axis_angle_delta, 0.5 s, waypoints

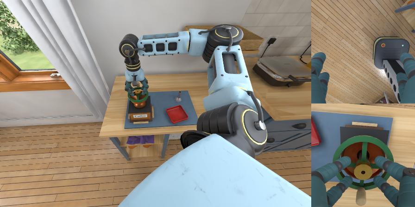R 461 -288 989, 0 0 -100, 61 79 0, 36, tips 19 -27 131, 19 26 131, -19 25 131, -19 -26 131. L 328 373 1045, 0 0 -100, 0 -100 0, 112, tips 19 66 131, 19 -66 131, -19 -66 131, -19 66 131. Base. Head -46 50. Camera 107 -55 1377, 45 -46 -76, -72 -70 0

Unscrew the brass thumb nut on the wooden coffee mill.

right position: 0.0 0.0 0.0; rotation: 0.21 -0.02 0.98 0.1; gripper: 2.5; thumb: 0.0 0.6 0.0; index: 0.0 -0.7 0.0; middle: 0.0 -0.5 0.0; ring: 0.0 0.6 0.0
left position: 0.0 0.0 0.0
base: 0.0 0.0 0.0
